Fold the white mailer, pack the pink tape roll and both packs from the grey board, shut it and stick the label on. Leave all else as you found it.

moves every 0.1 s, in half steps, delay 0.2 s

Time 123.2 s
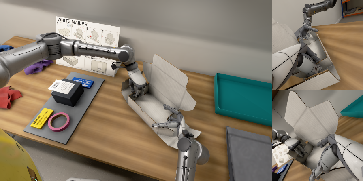C549 R535671359419529551554506584104t508488632i525610636m505612635r489544572e526659232 L504678397491600497430496571000t517458633i526445635m506444635r489453560e409612409

Rt501504501m492501499 Lt498466482
Rt501505502 Lt498466482
Rm493501499 Lt498466482
R506528494499500511500t501505502 Lt498466482
R507526495495500513500 Lt498466482
R508524498495502513500m493501499r499500500 Lt498466482
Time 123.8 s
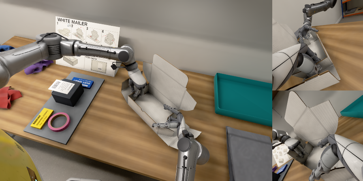C549 R535671359419529551555507584104t509488632i525610636m506613636r490544572e526659232 L504678397491600497430496571000t517458633i526445635m506444635r489453560e409612409

R510524499495502513500 Lt497466482
R512522500t501507502r500500499 Lt497466482
R512522500t501507502 Lt497466482
Rt501508502m490503498 Lt497466482
Lt497466483
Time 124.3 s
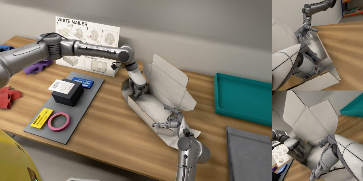C549 R536671360418529550554509583104t508488632i525610636m508612636r489543572e527659233 L504678397491600497430496571000t517458633i526445635m506444635r489453560e409612409

Lt497466483
Rt501508502m490504499 Lt497466483
R509522496493500512500m489504499r500500501 Lt497466483
R509516496488500516500 Lt497466483
R510512494485498519500t501508502 Lt497466483
R511510497485500519500 Lt497466482
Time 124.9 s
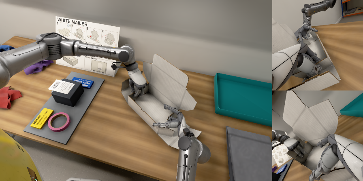C549 R536671360418529549554510583104t509490633i525611635m508612635r489543571e527659233 L505678397491600497430496571000t517458633i526445635m506444635r489453560e409612409

R510510499487500518500m488503499 Lt497466482
R510514499t500499500 Lt496466483
R510516499492502514500t499495499 Lt496466483
Rt499494499 Lt496466483
Lt496466483
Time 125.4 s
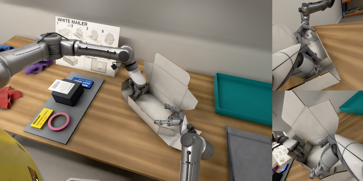C549 R537669360416529546552517584100t510495634i525611635m506613635r489543571e531656235 L505678397491600497430496571000t517458633i526445635m506444635r489453560e409612409

Lt496466483
Lt496466483
Rm490503499 Lt496466483
R506522494499502511500 Lt496466483
R506526494502502508500 Lt496466483
R506528494503502506500m491502498r500501500 Lt496466483
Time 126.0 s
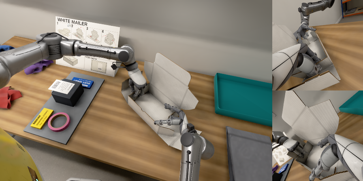C549 R537669360416529546552517583104t509491633i525611635m506613636r489543571e531656235 L505678397491600497430496571000t517458633i526445635m506444635r489453560e409612409

R506528494502502508500 Lt496466483
R506528494500502509500 Lt495466483
R506528494500502509500 Lt495466483
Rr500500501 Lt495466483
R507526495497502510500 Lt495466483
